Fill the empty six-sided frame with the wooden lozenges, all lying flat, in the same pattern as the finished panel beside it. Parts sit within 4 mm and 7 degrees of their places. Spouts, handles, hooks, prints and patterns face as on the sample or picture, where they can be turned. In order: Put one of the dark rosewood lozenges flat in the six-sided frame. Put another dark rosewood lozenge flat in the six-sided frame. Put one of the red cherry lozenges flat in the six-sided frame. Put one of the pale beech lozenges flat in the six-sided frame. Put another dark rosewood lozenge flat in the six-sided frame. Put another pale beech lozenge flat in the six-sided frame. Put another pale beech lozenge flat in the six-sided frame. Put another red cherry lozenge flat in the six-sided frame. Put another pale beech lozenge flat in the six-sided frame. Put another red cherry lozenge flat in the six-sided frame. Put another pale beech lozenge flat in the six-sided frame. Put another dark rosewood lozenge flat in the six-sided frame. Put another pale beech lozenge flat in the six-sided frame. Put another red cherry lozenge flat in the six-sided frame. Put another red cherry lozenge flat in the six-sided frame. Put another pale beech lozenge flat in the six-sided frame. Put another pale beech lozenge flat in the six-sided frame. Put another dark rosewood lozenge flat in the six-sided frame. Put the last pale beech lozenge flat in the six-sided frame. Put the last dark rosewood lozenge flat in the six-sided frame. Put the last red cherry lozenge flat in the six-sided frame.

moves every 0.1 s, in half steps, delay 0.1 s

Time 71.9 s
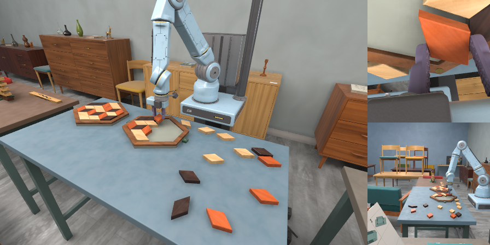C529 R475607448500600500412500547041e486479473

R500510500
R500518500
R497520501
R496518503497500501510
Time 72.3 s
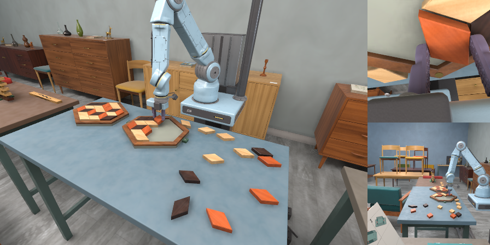C529 R475610448500600500412500547041e485480471

R499510502497500501505
R500502500500500500500
hold
hold
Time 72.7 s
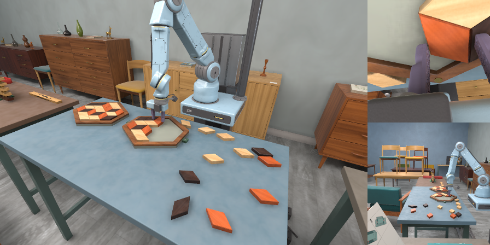C529 R475612448500600500412500547047e484482469

hold
R504492497500504500500
R509482496500510500505
R528480490500518500500
R550486484500526500500
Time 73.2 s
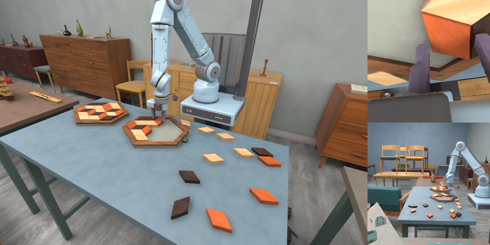C529 R475610448500600500414500550048e485480470

R571492477500530500500
R584496475500528500500
R592498473500528500500
R594500469501530498500
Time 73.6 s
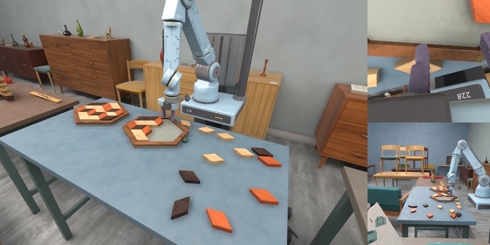C529 R490608444500600500426500567052e498477464

R594500469501528498500
R593500471500528500500
R592502473500528500500
R588506473500528500500
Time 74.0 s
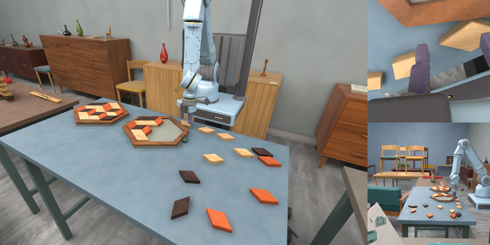C529 R510607437500600500443500582052e515476455

R577510476501528498500
R565512481501528498500
R543516487500524500500
R525514491498518499500
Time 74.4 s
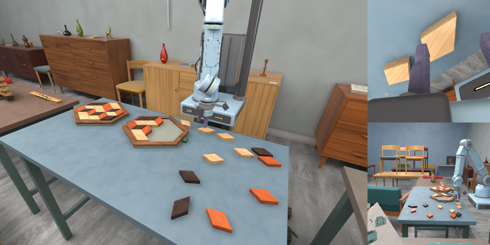C529 R528609432500600501462499593052e530478449

R510508494498510499500
hold
R500500500
hold
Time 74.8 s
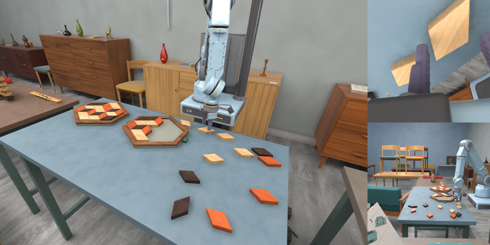C529 R531611431500600500471500596052e532480447

R500504500
R500516500
R500526500501498498500
R500520500
hold
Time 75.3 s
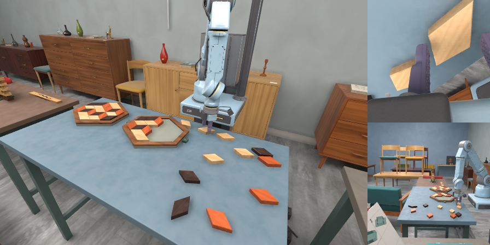C529 R531615431500600500470500595052e532482444

R502500501
R502500501500500500460
R500500500500500500460
R500500500500500500460
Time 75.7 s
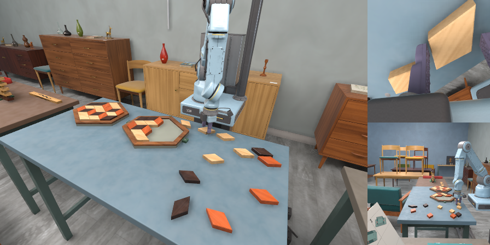C529 R531615431500600500470500595052e531483443

R500500500500500500460
R500500500500500500490
R500500500500500500490
R500496500500500500490
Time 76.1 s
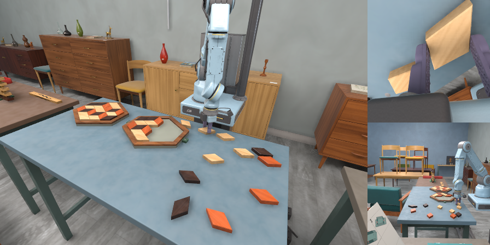C529 R531615431500600500470500595042e531483443

R498478499
R493458501500502500500
R473456499500508500500
R449464497502510501500e464476542
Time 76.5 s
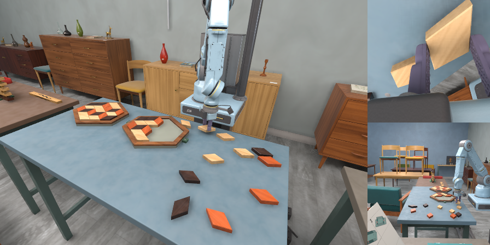C529 R530611431500600500470500595041e531479448

R424478497500510500500e444486531
R406488497500510500500e434496521
R397494496500510500500e429502514
R394500497500510500500e430508512
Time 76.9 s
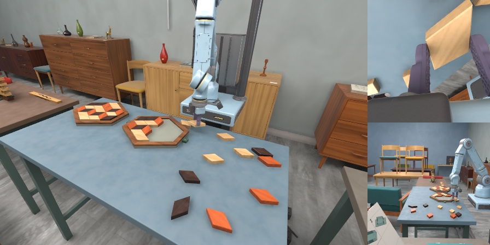C529 R515605430500600501478500598041e520476455

R394500497499512502500e434510512
R395500495499510502500e438512514
R397502496500510500500e439516512
R402504497502510501500e441518511
